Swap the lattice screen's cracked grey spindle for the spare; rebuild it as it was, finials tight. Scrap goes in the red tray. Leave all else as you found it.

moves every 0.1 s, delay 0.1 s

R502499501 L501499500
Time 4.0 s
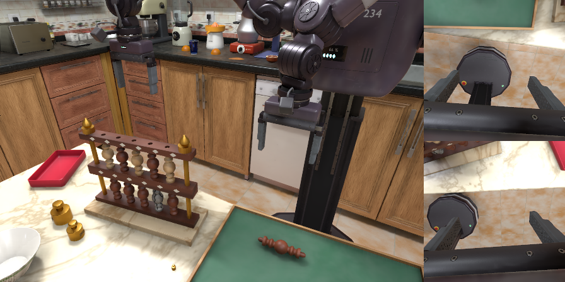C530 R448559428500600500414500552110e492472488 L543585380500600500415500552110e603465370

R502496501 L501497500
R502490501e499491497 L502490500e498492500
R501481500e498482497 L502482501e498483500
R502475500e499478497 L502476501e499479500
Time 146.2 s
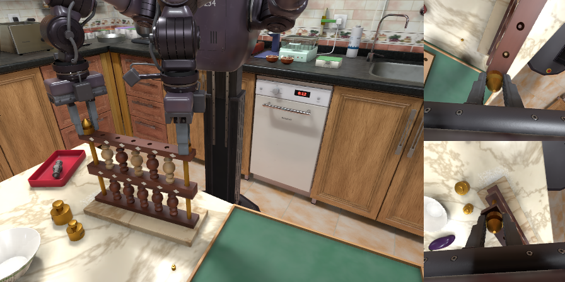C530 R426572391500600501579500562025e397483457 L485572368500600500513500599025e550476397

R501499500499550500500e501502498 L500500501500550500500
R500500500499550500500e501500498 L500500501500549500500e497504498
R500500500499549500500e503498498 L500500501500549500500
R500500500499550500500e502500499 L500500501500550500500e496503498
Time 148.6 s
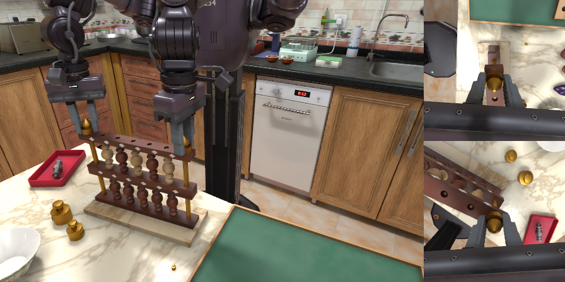C530 R426573391500600500401500484025e397482457 L485572367500600499447500415027e549475398

hold
hold
R500499500499501500500 L501500503501500500500
R500499500499499500535 L501500503501498500533
hold
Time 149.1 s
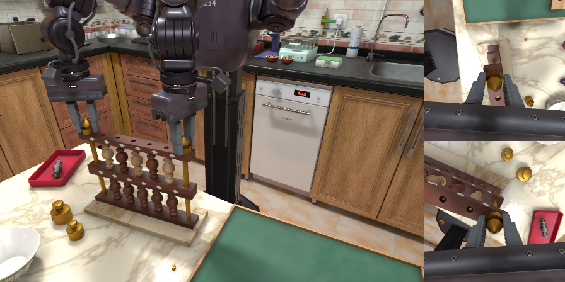C530 R426573391500600500401500489025e397482457 L485572367500600500442500419027e549475398

hold
hold
R500500501
L501499501500499500500
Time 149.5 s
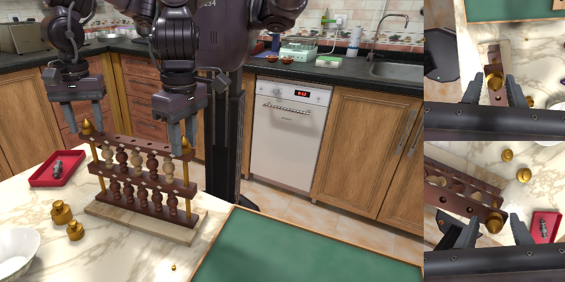C530 R426573391500600499401500488055e397482458 L485573368500600500443500418043e549475398

hold
hold
R501498501 L501499501
R501493501 L501494501
R501487501 L501487501
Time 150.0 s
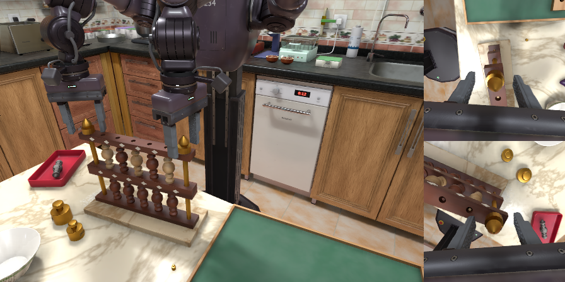C530 R426573391500600499401500488060e397482458 L485572368500600500443500418060e550475398

R500477503e507486502 L502476503
R500468507e509476508 L504467505
R500465518e503475516 L511466513
R500468529e498476524 L519469522
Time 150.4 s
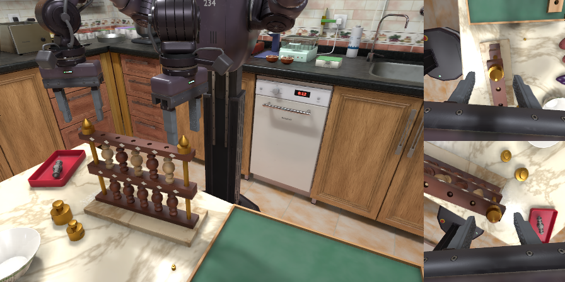C530 R425563392500600499401500488060e398475461 L486563368500600500443500418060e552471400

R500472538e492480530 L526473529
R499477542e488488531 L528477532
R499484534e493490525 L522483525
R499490521501500500500e501490516 L514490515
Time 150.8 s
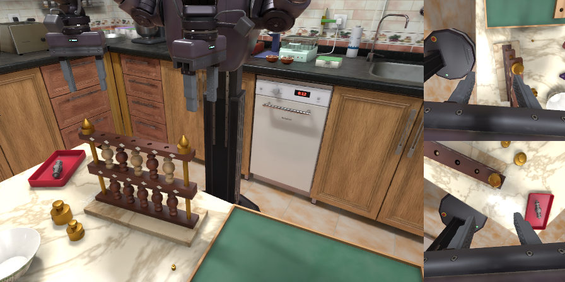C530 R426551407500600499401500488060e395466475 L496551380500600499443499418060e566465406

R500496509e503494506 L506496506
hold
R500500500
hold
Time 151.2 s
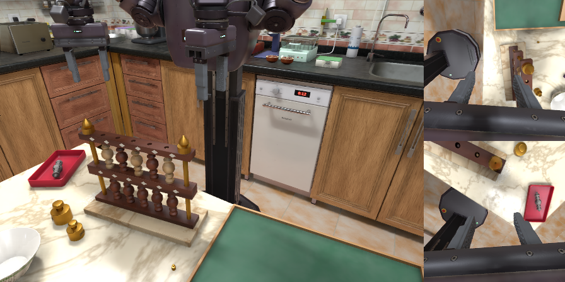C530 R426548413500600500401500488060e395464480 L500548383500600500443500418060e570464408

L501499503
hold
R501499502
R501499502
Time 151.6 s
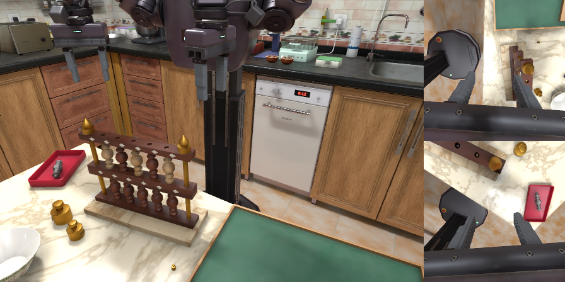C530 R425548413500600500401500488060e395464480 L500548384500600500443500418060e570464408

hold
hold
hold
hold
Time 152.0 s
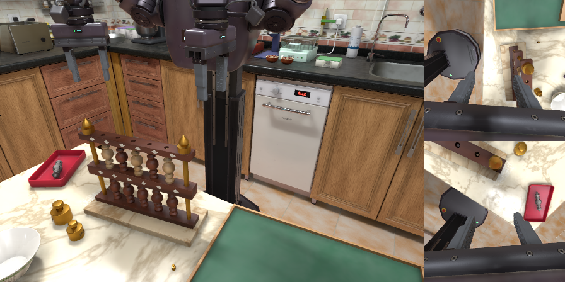C530 R426548413500600500401500488060e394464481 L500548383500600500443500418060e570464408

hold
hold
hold
hold
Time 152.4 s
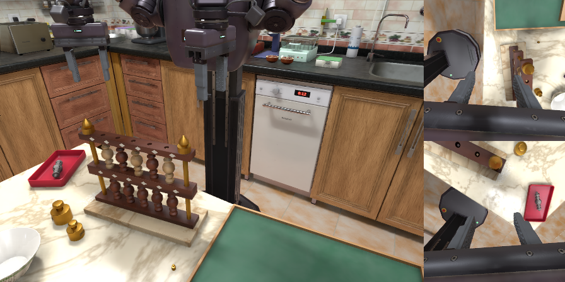C530 R426548413500600500401500488060e394464481 L500548383500600500443500418060e570464408

hold
hold
hold
hold
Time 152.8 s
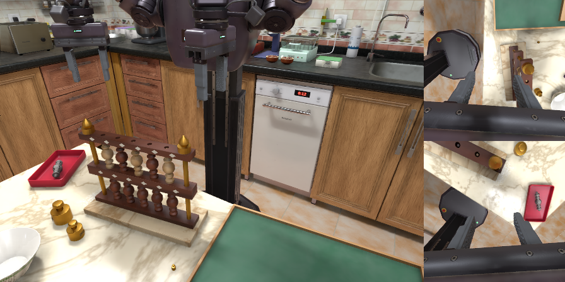C530 R426548413500600500401500488060e394464481 L500548383500600500443500418060e570464408

done
